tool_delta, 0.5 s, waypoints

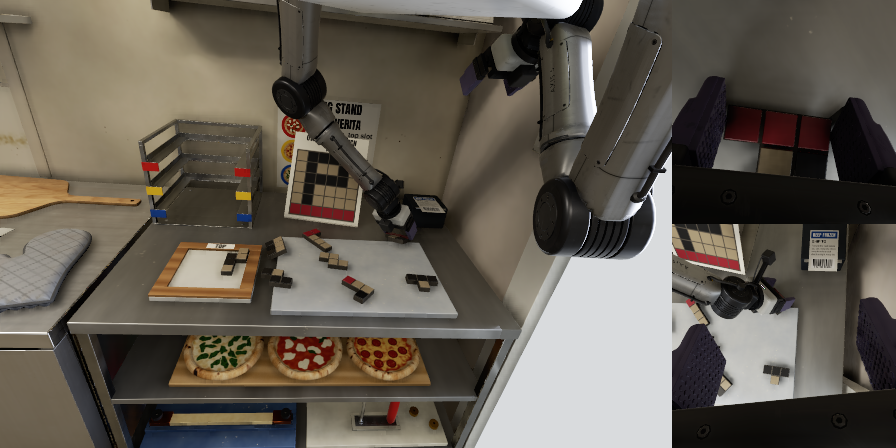R 313 45 731, -16 67 72, 97 -5 26, 94. L 238 479 891, 49 79 36, 75 -17 -64, 75. Base. Camera 516, 4 47 88, 100 -9 0

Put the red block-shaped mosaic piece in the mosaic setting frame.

L511500457508503489489 B500500500
